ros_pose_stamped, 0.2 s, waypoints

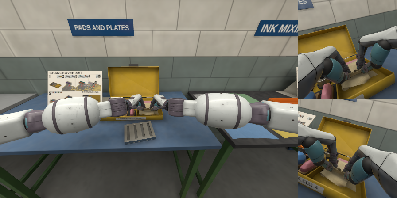R 847 -25 903, 38 37 -85, 90 8 44, 0, tips 21 49 153, 30 64 155, 6 64 153. L 845 41 905, 39 -37 -84, -90 7 -44, 0, tips 17 -50 153, 27 -66 156, 6 -65 154. Base. Camera 257 0 1300, 88 0 -48, 0 -100 0
right_pose: {position: {x: 0.8465, y: -0.0251, z: 0.9035}, orientation: {x: 0.621, y: 0.734, z: 0.275, w: 0.028}}
right_gripper: {position: 0.0000}
right_thumb: {thumb_x: 0.0205, thumb_y: 0.0490, thumb_z: 0.1526}
right_index: {index_x: 0.0304, index_y: 0.0641, index_z: 0.1553}
right_middle: {middle_x: 0.0063, middle_y: 0.0641, middle_z: 0.1527}
left_pose: {position: {x: 0.8450, y: 0.0412, z: 0.9054}, orientation: {x: -0.624, y: 0.730, z: -0.278, w: 0.028}}
left_gripper: {position: 0.0000}
left_thumb: {thumb_x: 0.0173, thumb_y: -0.0499, thumb_z: 0.1531}
left_index: {index_x: 0.0267, index_y: -0.0661, index_z: 0.1556}
left_middle: {middle_x: 0.0056, middle_y: -0.0651, middle_z: 0.1540}
base: {forward: 0.0000, left: 0.0000, turn_left: 0.000}

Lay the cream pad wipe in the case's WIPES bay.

right_pose: {position: {x: 0.8468, y: -0.0260, z: 0.9034}, orientation: {x: 0.622, y: 0.734, z: 0.272, w: 0.026}}
right_gripper: {position: 0.0178}
right_thumb: {thumb_x: 0.0215, thumb_y: 0.0350, thumb_z: 0.1526}
right_index: {index_x: 0.0294, index_y: 0.0801, index_z: 0.1553}
right_middle: {middle_x: 0.0063, middle_y: 0.0781, middle_z: 0.1537}
left_pose: {position: {x: 0.8453, y: 0.0421, z: 0.9053}, orientation: {x: -0.625, y: 0.729, z: -0.277, w: 0.025}}
left_gripper: {position: 0.0182}
left_thumb: {thumb_x: 0.0213, thumb_y: -0.0349, thumb_z: 0.1531}
left_index: {index_x: 0.0297, index_y: -0.0801, index_z: 0.1556}
left_middle: {middle_x: 0.0056, middle_y: -0.0781, middle_z: 0.1540}
base: {forward: 0.0001, left: 0.0000, turn_left: 0.000}
